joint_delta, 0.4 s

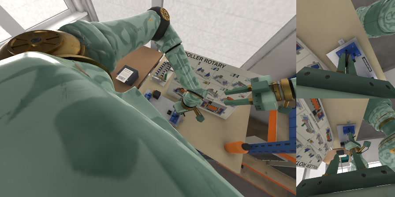R joints 63 18 -59 77 -117 107 78, 447 -3 288, -33 57 -75, -87 -50 0, 41. L joints 85 20 -126 104 -126 65 -40, 343 91 91, -1 0 -100, -90 43 0, 4. Torso joints 495. Base. Head 50 62. Camera 66 49 663, 30 36 -88, 77 -64 0

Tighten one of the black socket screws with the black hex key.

R500500500500500500500500 L425547598499431595945496 B500500500
